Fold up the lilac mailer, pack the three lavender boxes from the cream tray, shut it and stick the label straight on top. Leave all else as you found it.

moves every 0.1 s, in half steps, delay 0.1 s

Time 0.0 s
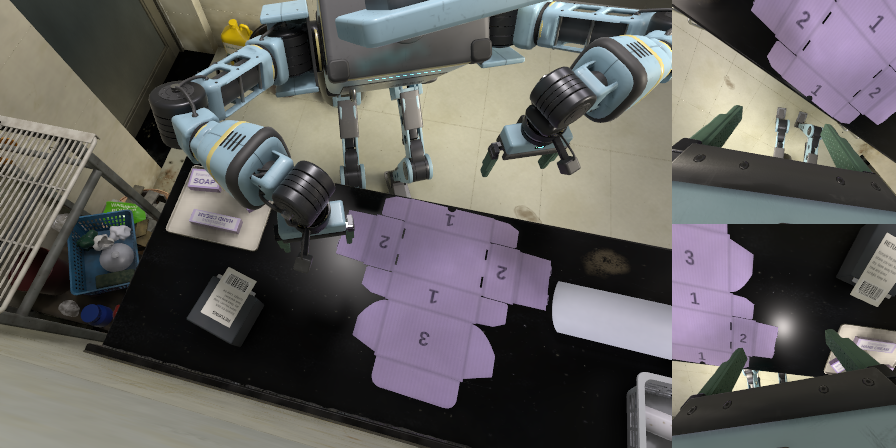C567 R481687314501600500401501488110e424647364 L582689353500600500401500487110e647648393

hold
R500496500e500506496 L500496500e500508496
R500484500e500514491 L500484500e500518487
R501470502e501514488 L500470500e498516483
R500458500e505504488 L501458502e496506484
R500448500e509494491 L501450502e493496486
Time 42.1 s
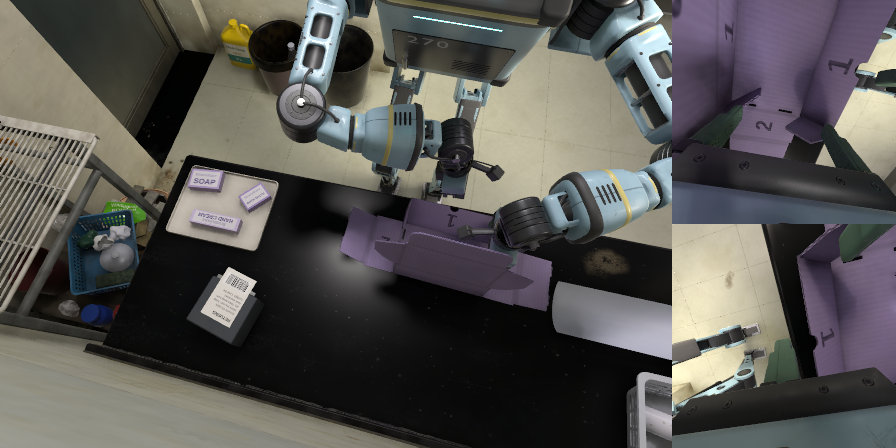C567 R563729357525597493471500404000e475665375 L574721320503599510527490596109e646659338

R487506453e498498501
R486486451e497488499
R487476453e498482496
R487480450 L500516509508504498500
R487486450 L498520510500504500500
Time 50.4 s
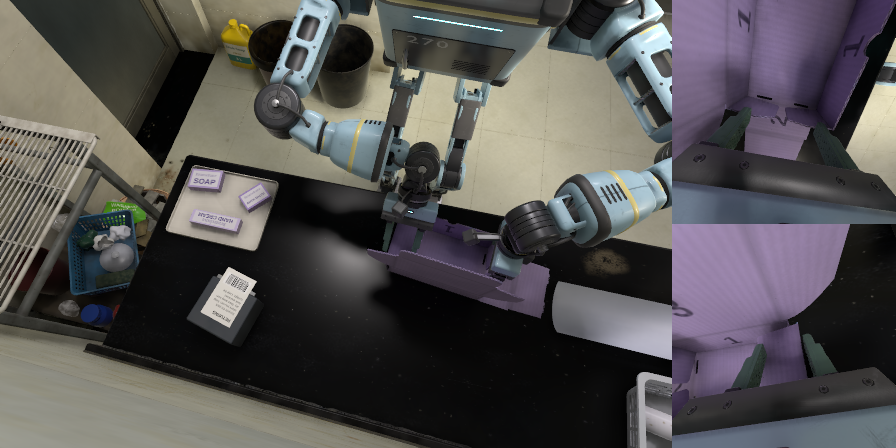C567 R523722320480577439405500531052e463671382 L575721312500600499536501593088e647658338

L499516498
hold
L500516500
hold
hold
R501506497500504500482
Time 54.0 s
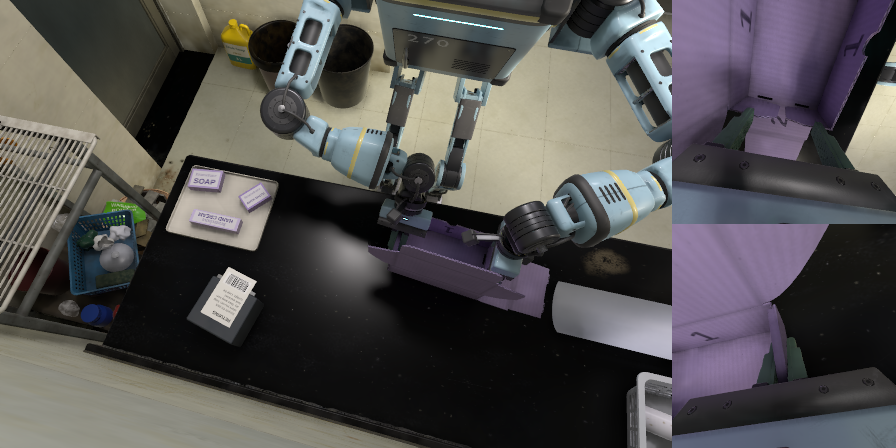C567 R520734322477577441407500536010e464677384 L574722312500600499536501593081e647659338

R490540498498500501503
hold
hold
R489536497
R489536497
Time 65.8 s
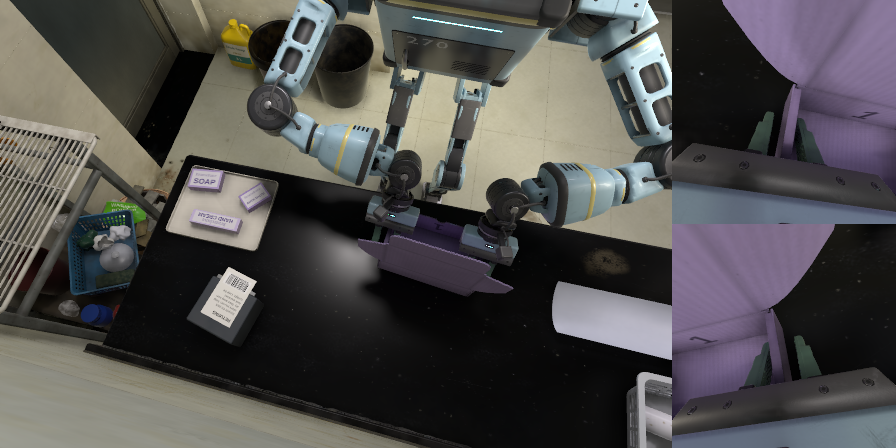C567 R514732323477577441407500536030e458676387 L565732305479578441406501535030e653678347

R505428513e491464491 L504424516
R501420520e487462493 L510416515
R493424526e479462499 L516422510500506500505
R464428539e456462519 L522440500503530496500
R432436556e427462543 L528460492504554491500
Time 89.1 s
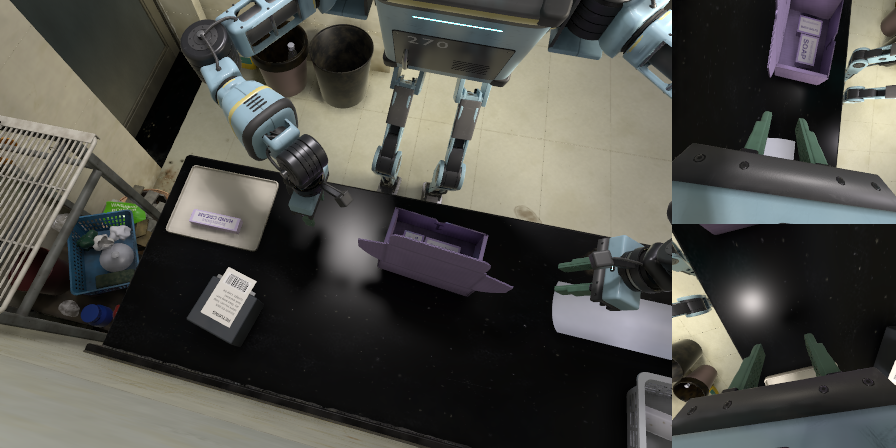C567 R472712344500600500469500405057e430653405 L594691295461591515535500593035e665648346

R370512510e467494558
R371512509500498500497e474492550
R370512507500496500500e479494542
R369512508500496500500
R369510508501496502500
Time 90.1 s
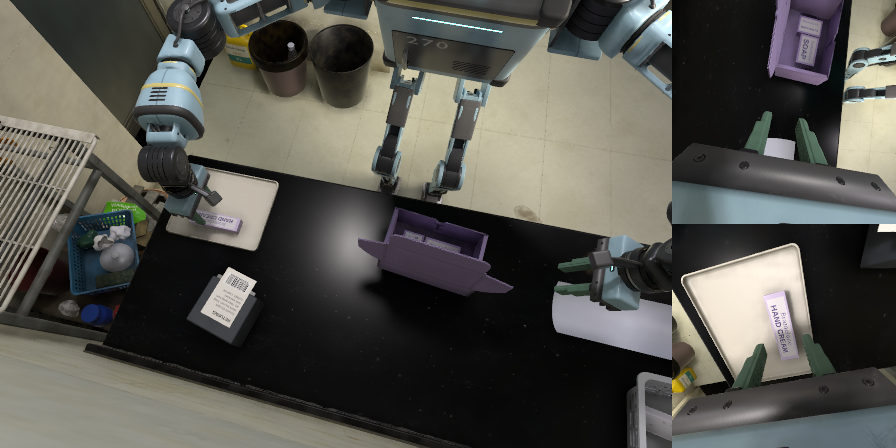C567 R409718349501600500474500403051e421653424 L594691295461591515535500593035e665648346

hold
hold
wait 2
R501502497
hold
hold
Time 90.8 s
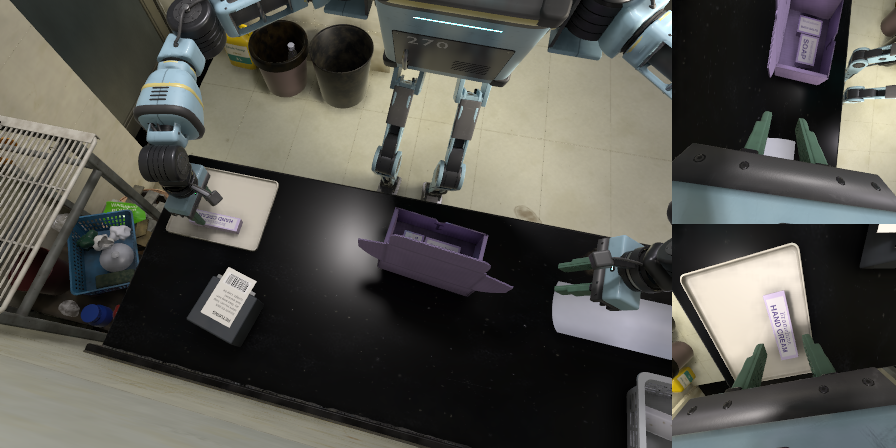C567 R409718349500600500474500403051e420653424 L594691295461591515536500593035e665648346

hold
R499542503500500500503
R500582504e506524495
R501586506
R501560502
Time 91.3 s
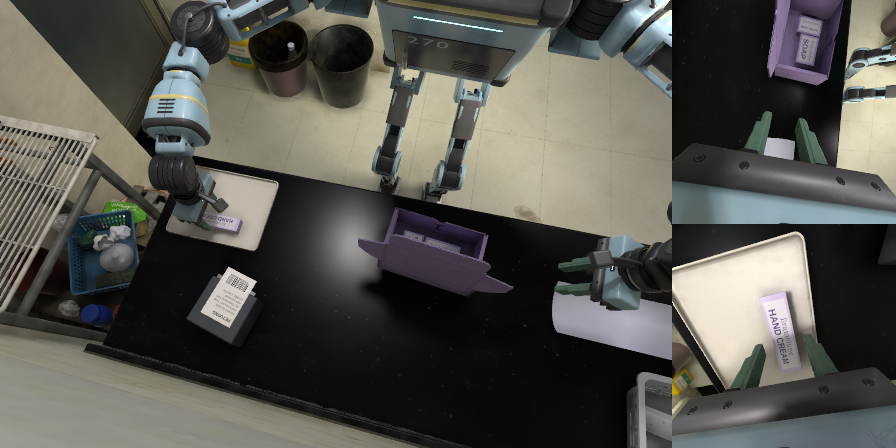C567 R409729349500600500474500403054e421656423 L594691295461591515535500593035e665648346

R501534502
hold
R500500500
R500500500500500500497
hold
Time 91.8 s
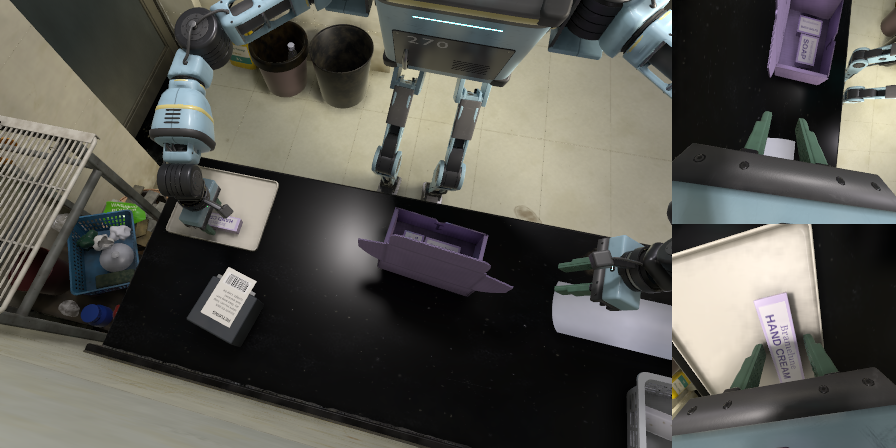C567 R409735350500600500474500403054e422659422 L594691295461591515536500593035e665648346

R500500500500500500497
hold
R500500500500500500497
hold
R500500500500500500497
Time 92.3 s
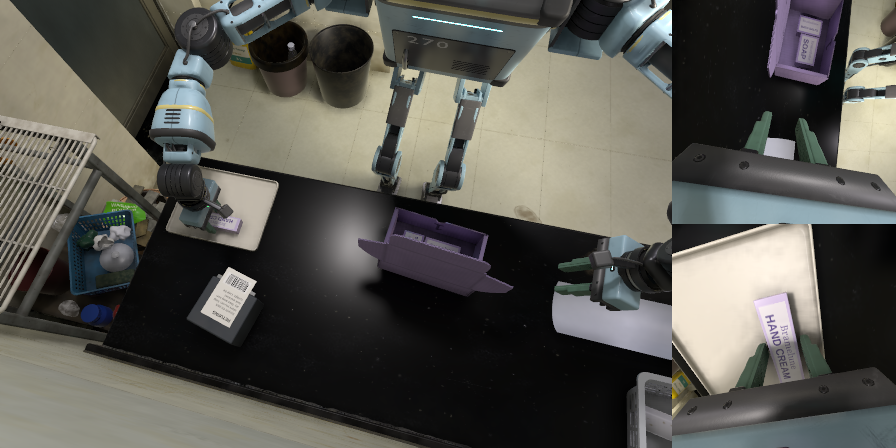C567 R409735350500600500474500403045e422659422 L594691295461591515536500593035e665648346

hold
R500500500500500500497
hold
R500500500500500500497
hold
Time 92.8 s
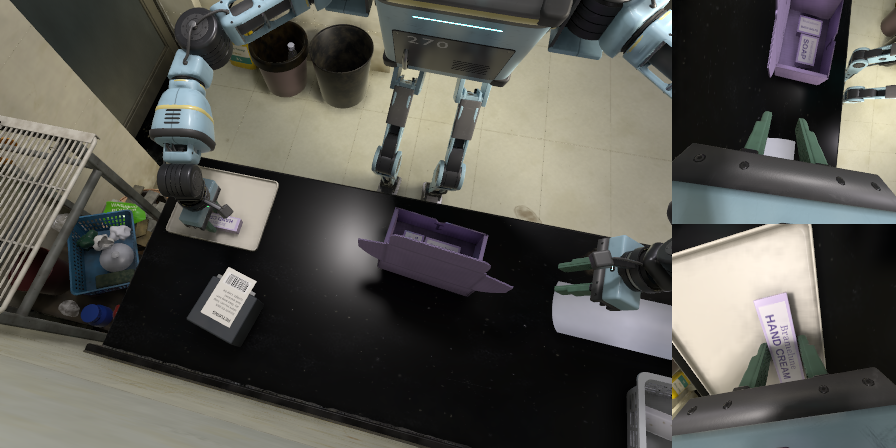C567 R409735350500600500474500403036e422659422 L594691295461591515536500593035e665648346

R500500500500500500497
hold
R500500500500500500497
hold
R500500500500500500497
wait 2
R500456500
R502414499
R507396496
R520404499e492460506
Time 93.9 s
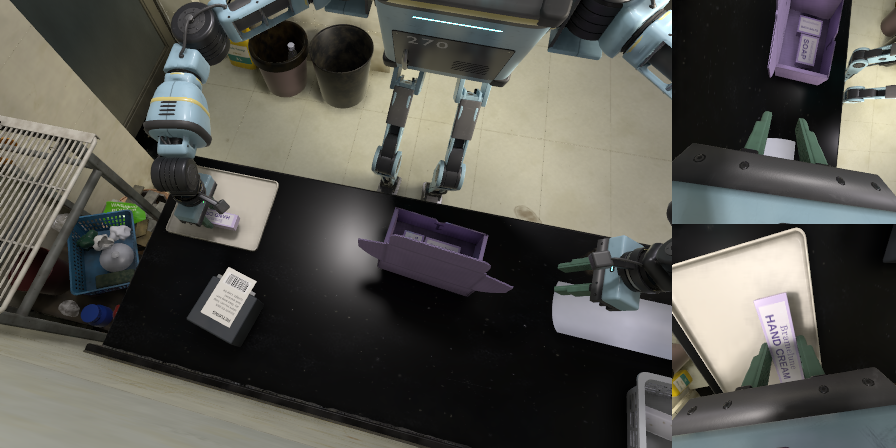C567 R409726349500600500474500403035e421656424 L594691295461591515536500593035e665648346

R549424495502502499500
R584448492
R613474488500504500500
R629492487500504500500
R636500488502504499500e517500459
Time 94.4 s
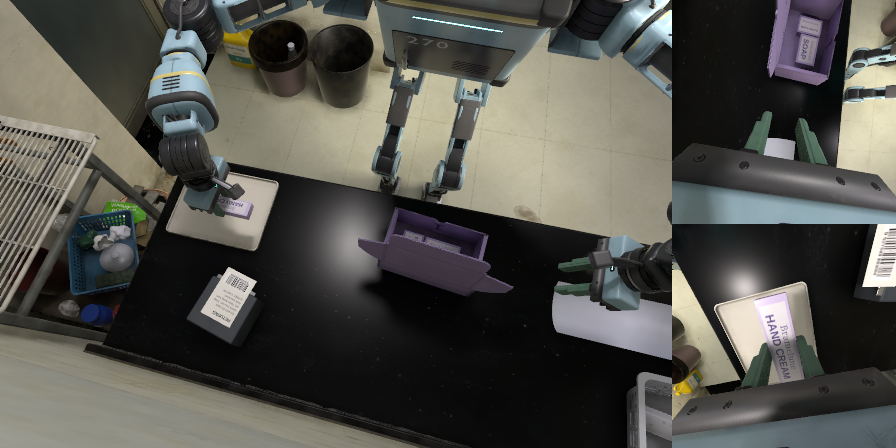C567 R427709347500600500472500404035e420650424 L594691295461591515536500593035e665648346

R636500488e521496453
R637500485500504500500
R636502488
R636500488500504500500
R636500488e551504428
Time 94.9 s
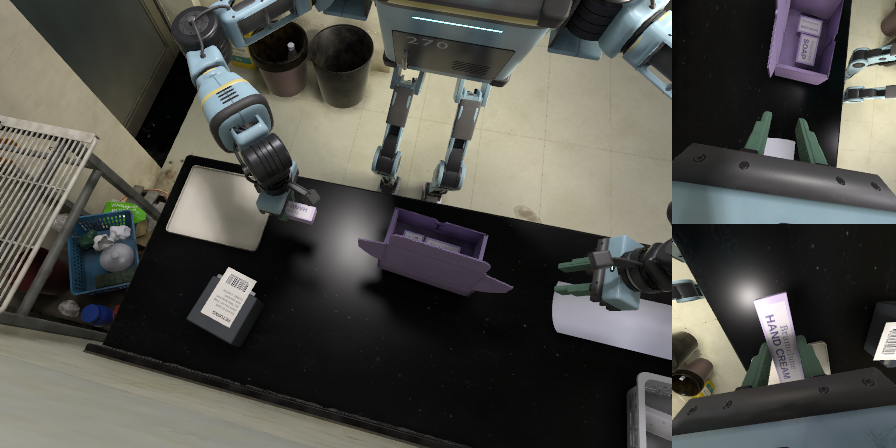C567 R464709343500600500469500405035e427651410 L594691295461591515536500593035e665648346

R635498486500504500500e559500426
R635498486e566504427
R631502483499504498500e575506427
R625504480e583506430
R617504473500502500500e588504436
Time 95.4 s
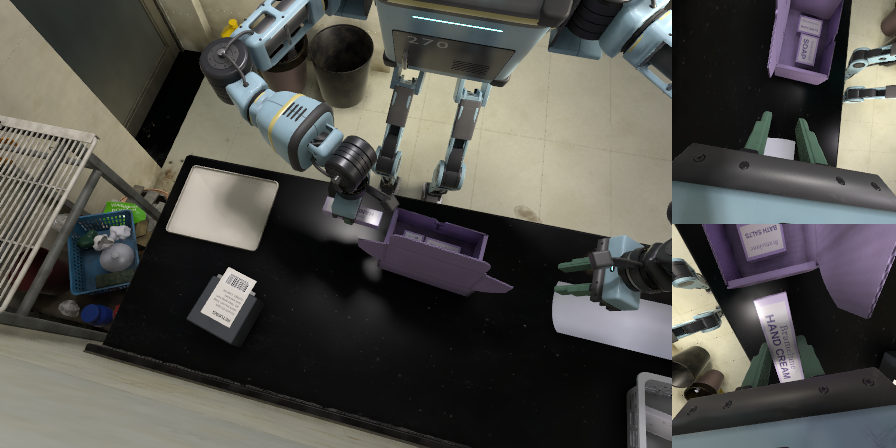C567 R501709339500600500466500406035e444652390 L594691295461591515536500593035e665648346

R611506467e592506443
R607510462e596508450
R606512460e601506456
R605510459499500498500
R597510461
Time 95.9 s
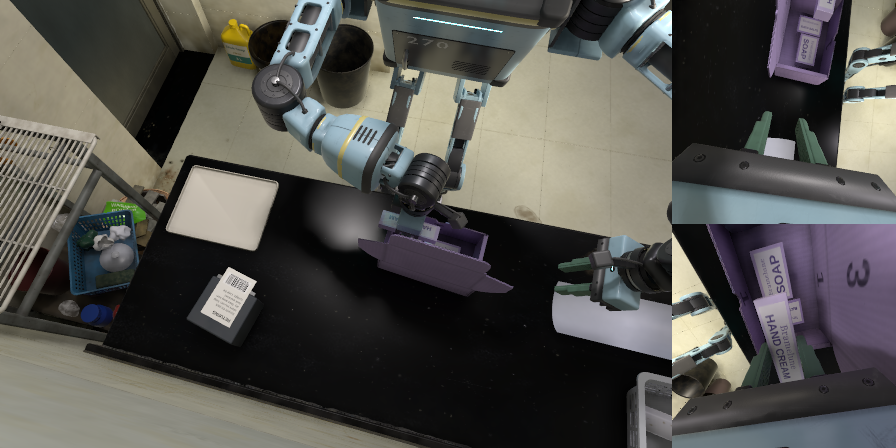C567 R531711330499600501465500406035e470654375 L594691295461591515536500593035e665648346

R559506476
R520502492
hold
hold
hold
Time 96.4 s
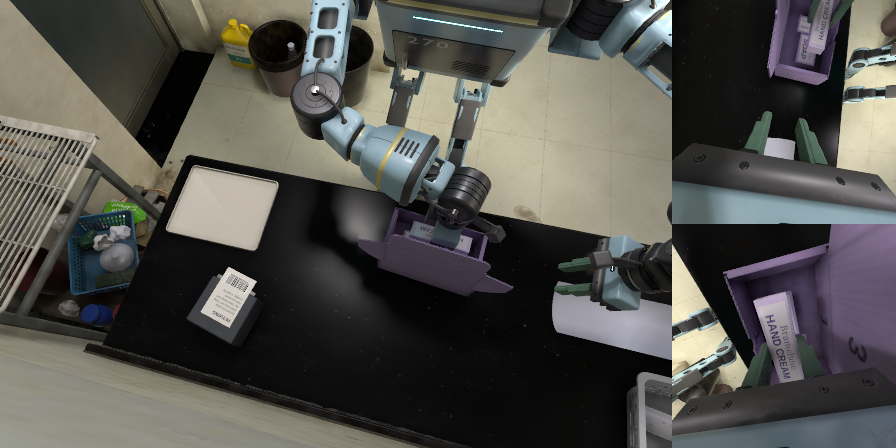C567 R544713324500600500465500406035e484655371 L594691295461591515536500593035e665648346

hold
R500526500
R500554500
R500564500
R500558500
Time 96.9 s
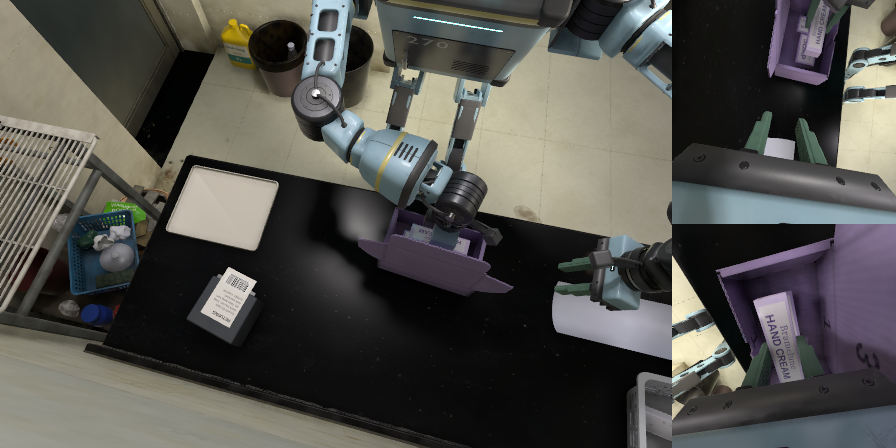C567 R544718324500600500465500406035e485658371 L594691296461591515536500593035e665648346

R500546500e505518504
R500532500498500501511e504510503
R500516500e501506502
Re498502501
hold
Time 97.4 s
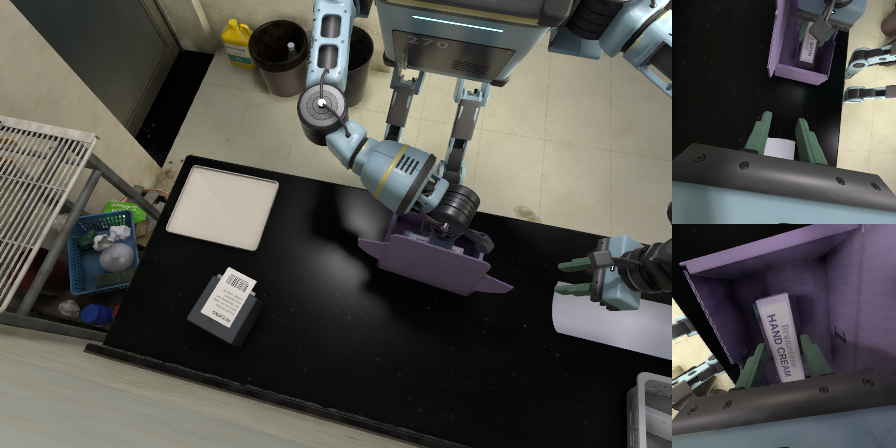C567 R544729324500600500465500406046e486663372 L594691295461591515535500593035e665648346

R500500500
hold
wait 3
R499500503
hold
hold
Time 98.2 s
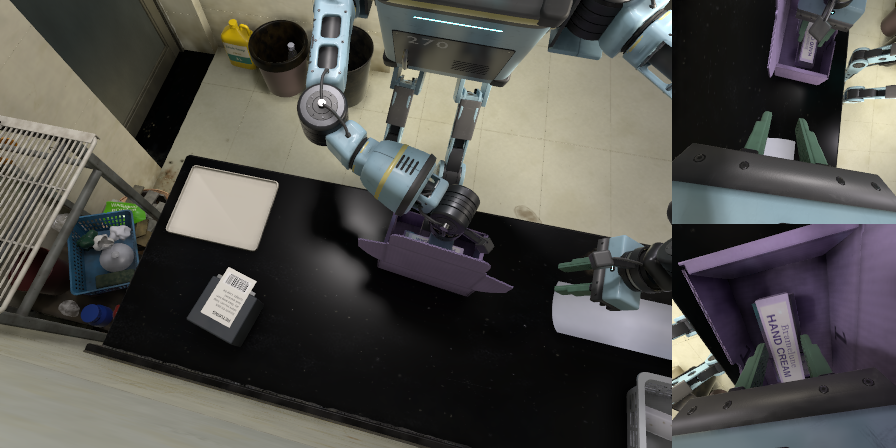C567 R544729324500600500465500406046e486663372 L594691295461591515536500593035e665648346

hold
R499458498
R498414501501500497494
R493392504496500488500
R485390510493500479500e431456511
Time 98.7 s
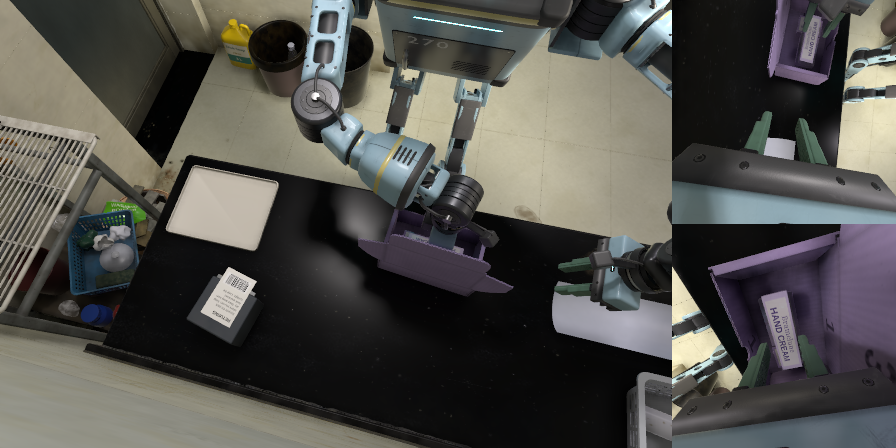C567 R544717325502600499465500406040e484659372 L594691295461591515536500593035e665648346

R478380514487500466500e406460522
R474372516485498458500e398472533
R471374506485498458500e411482537
R475380486488500464500e441480529
R480400457493500479500e487470505
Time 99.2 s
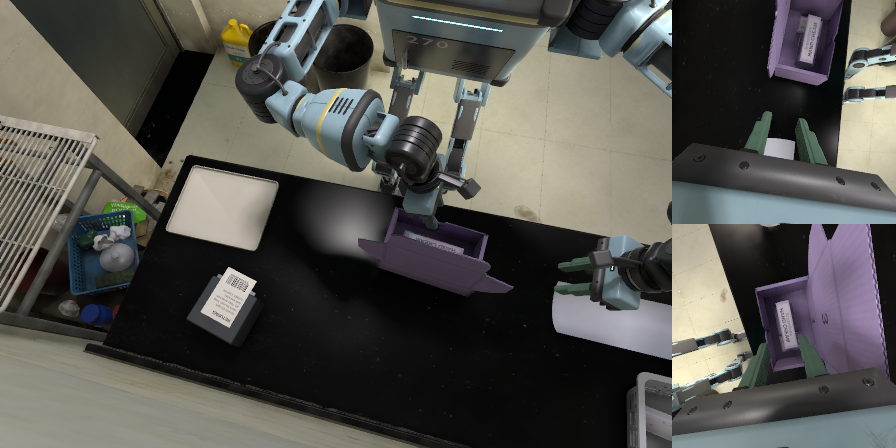C567 R538684327534593486465499406040e461650378 L594691296461591515536500593035e665648346

R481422429498500492500e526460484
R480446409
R474468407
R481488442
R493498479
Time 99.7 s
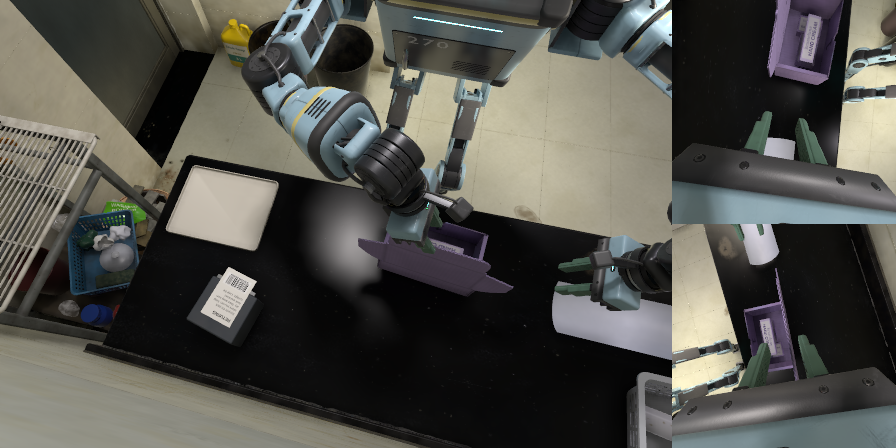C567 R531667307540590485465500406040e467641376 L594691295461591515535500593035e665648346

hold
hold
hold
hold
R500532500
R501562502498500501500
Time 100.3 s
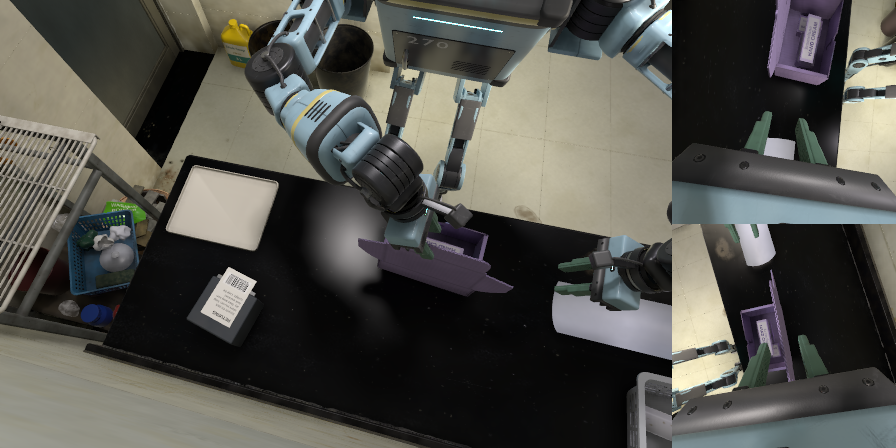C567 R531668306540590485465499406040e468641375 L594691295461591515536500593035e665648346

R501576502
R500568500498500501469e489532506
R500544500
hold
hold
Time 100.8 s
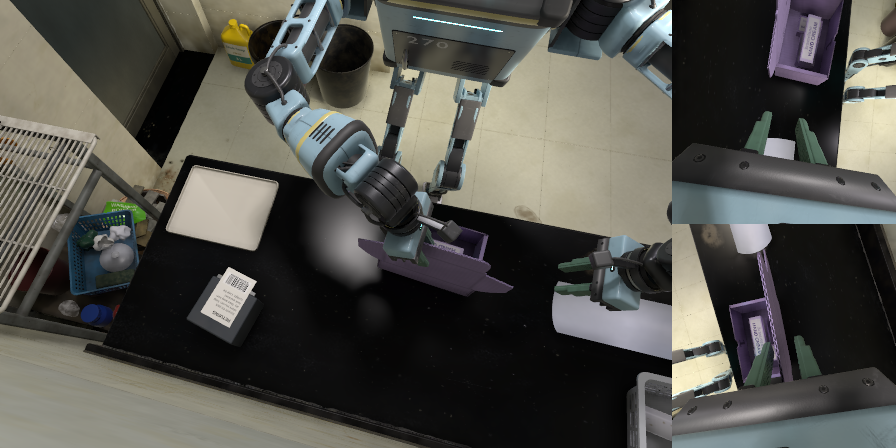C567 R531684306539591483465498406023e466649376 L594691295461591515536500593035e665648346

hold
hold
R501500502496500502500
R503502505473502509500
R504504512448502518500
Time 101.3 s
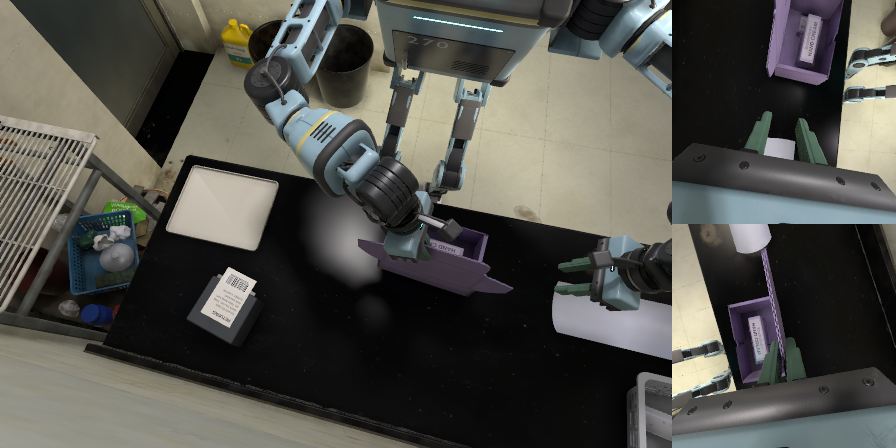C567 R531684306537591480465494406008e466649376 L594691295461591515536500593035e665648346

R504504516436500524497
R504506516433500526500
R503510514433500524500e471504518
R504508512435498523505e481508512
R504504507458498515500e494510505
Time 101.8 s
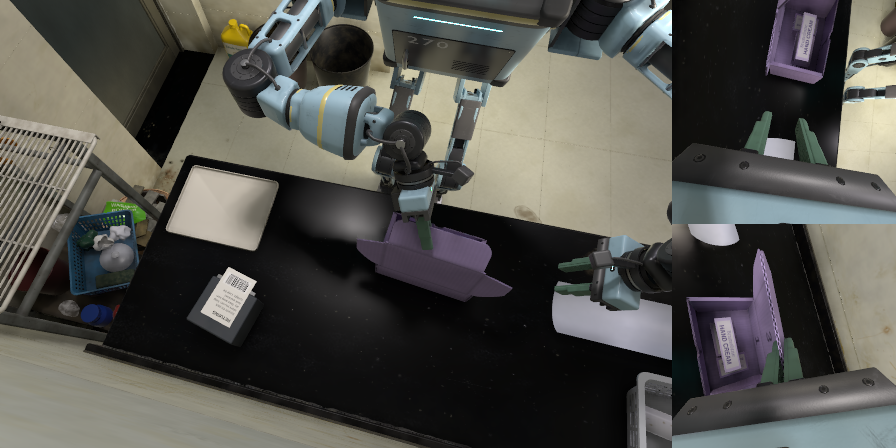C567 R533685311519570431473436428004e454650382 L594691295461591515536500593035e665648346

R501504502485500506500
hold
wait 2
R500500500500500500500
hold
hold
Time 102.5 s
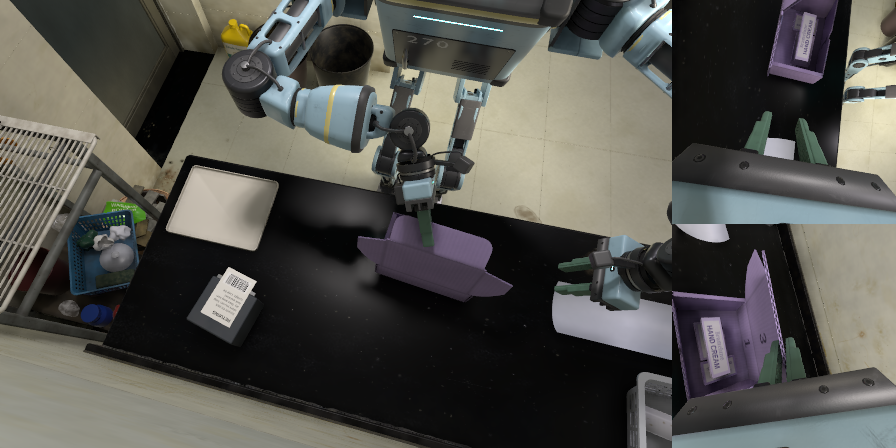C567 R533685312517562423476427436008e453651383 L594691295461591515535500593035e665648346

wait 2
R499500498495500503500
R499502498487500505500
R501506502468502512500e504512498
R501510506447502519500
R504512507437500522500e512548501
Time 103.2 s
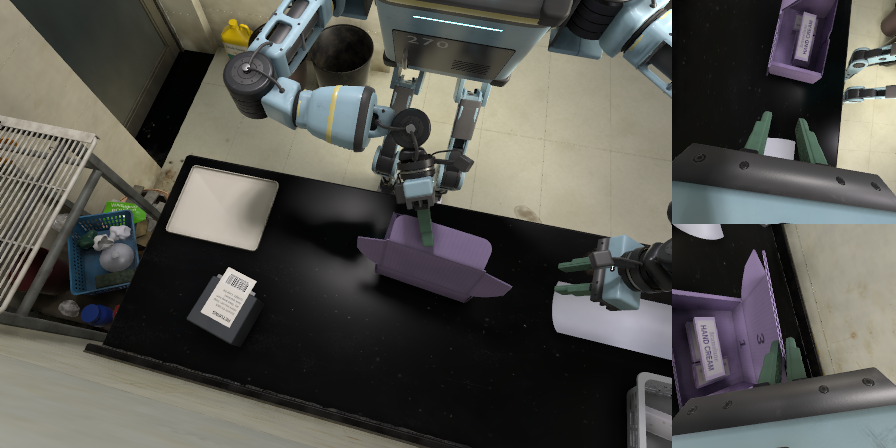C567 R533685312514553417480419445008e454653383 L594691295461591515536500593035e665648346

R504512507435500523500e516554501
R503512505433500524500e521556501 L499500498
R503514505432500525500e525558500
R502514504430500525500e530554500
R502514504430500525500e536550499
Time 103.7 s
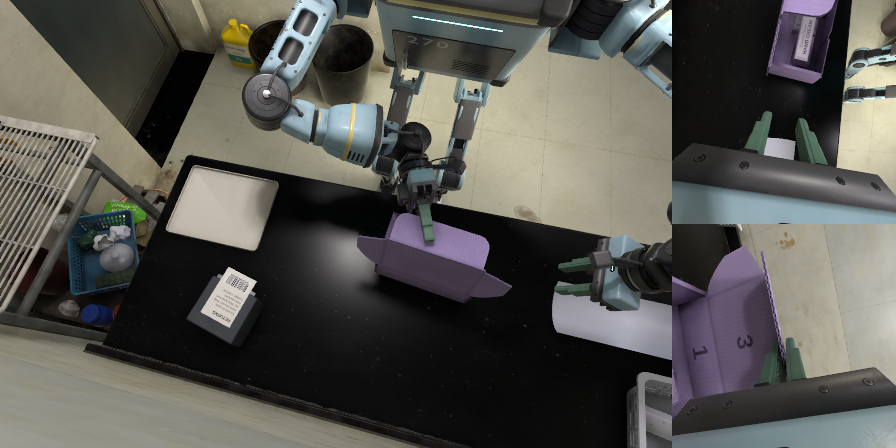C567 R534688314508499400500400501007e458666383 L594691295461591515536500593035e665648346

R503512505447500519500e530536498
R504508507473500509533e517518498
R505500513510500497500e496498502
R508492523545500483500e478480505
R510482528564500476500e471468504
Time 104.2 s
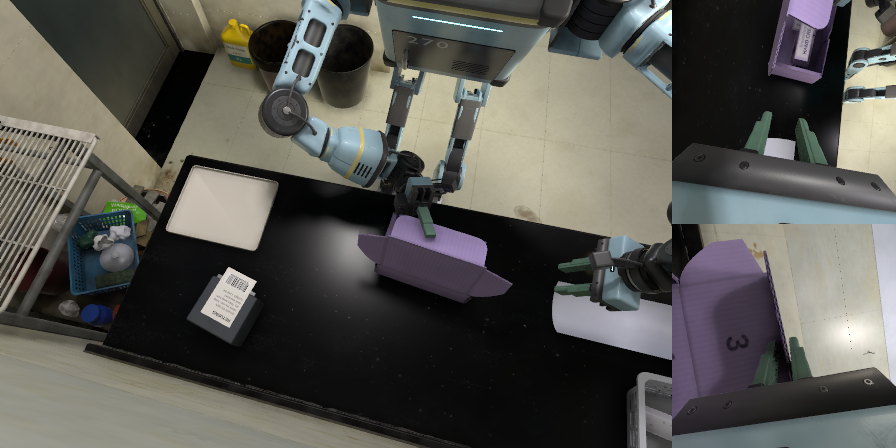C567 R535690316510468406513406533024e463673383 L594691295461591515536500593035e665648346

R511476530568500475500
R512468528568500475500e479486507
R511460526567500476500e488514511
R498456526563498478500e490518512
R466458529553498481500e469492518
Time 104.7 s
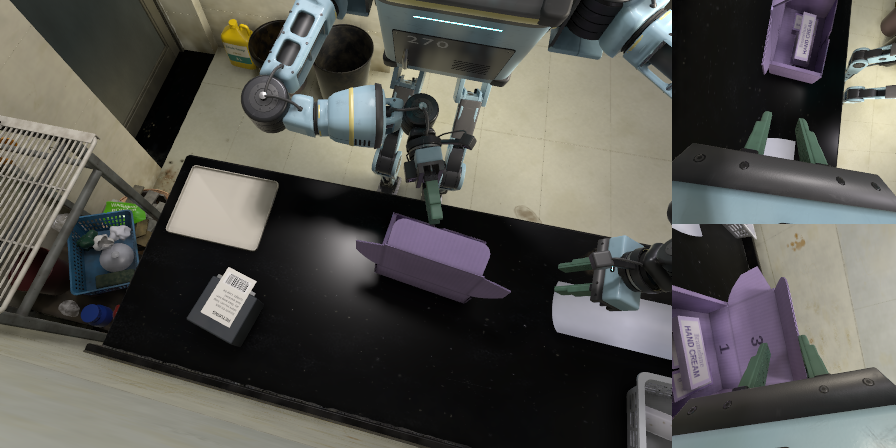C567 R538682323509527404489404472040e457669385 L594691295461591515536500593035e665648346

R434468533537500485500e439474534
R407484533519500492500
R396500530509500495495
R397514520511498492500
R411526506526496484500
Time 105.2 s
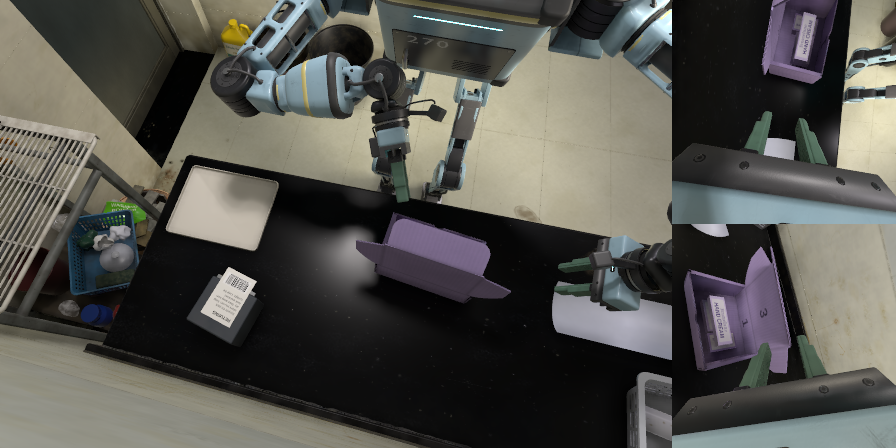C567 R519676332514552416479419446035e440666398 L594691295461591515536500593035e665647346

R435534489542492473500
R456538476555492462500 L492502497500500504500
R467542468560490460500 L466504495505500518500
R473544465562490459500 L442506492506500529500
R475544466559490458500 L434506490508500532500
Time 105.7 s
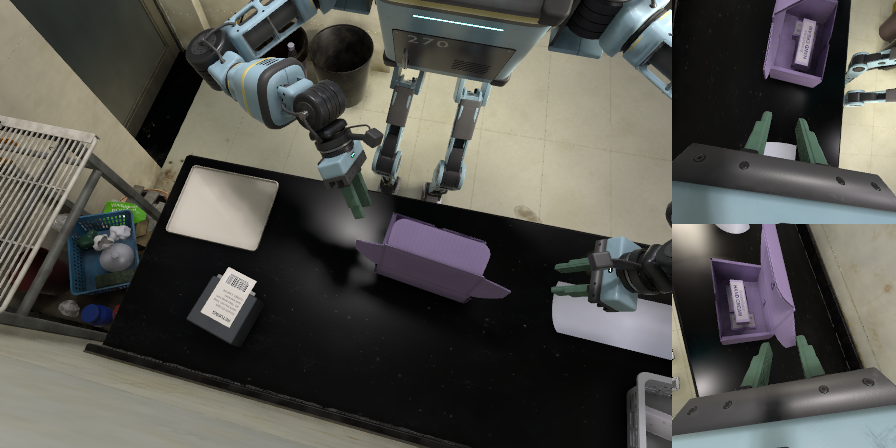C567 R502685328536574443467454418035e429663411 L591691295456588516536500593035e664649346

R480540470554490461500 L439506491507500530500
R489522483533494476500 L463504494503498519500
R497506495511498492500
hold
hold
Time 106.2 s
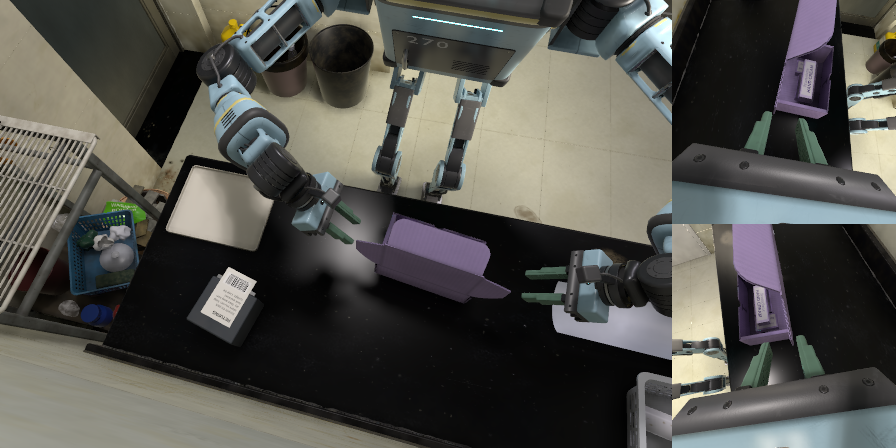C567 R497692322560576475465496406035e434666404 L579692293439577520535504594035e660654344

R510522488501510502500 L481518494502496499500
R518542475503520501500 L460536489503492501500
R525546475502516499500 L453544493503492501500
R526540480500508500500e516512487 L461542498500494500500e480512492
R527540483 L464542505
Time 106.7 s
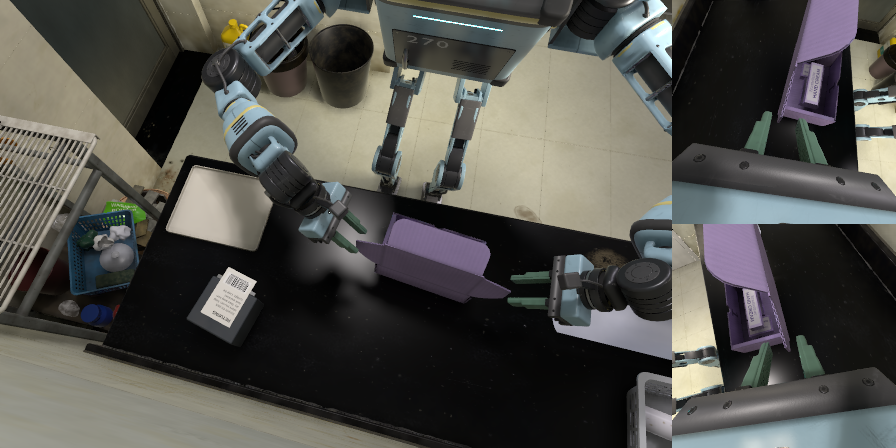C567 R501699318557577470457497410035e437669403 L572698292438576518531502595035e656657342

R526536484500502500465 L468536508500498500465
R516522492 L480524506500500500500
R505506497
hold
hold
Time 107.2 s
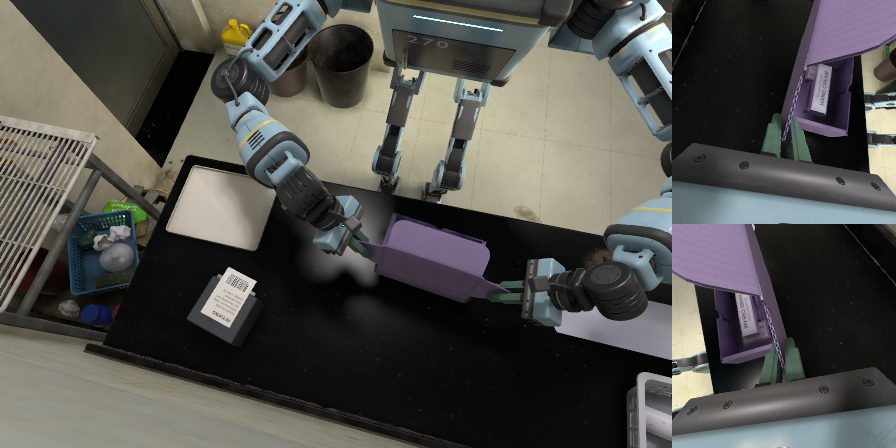C567 R506706315556577469455497411003e440672400 L566706293438576517529502596003e652660341

R498500501500500500500 L500500500
R501500502500504500500 L501500502500494500500
R504502507500528500500 L501500506498472501500
R509502513497554499500e489532531 L502500512498446501500
R512502514497560499500e506560529 L502500517498438501500e563474530
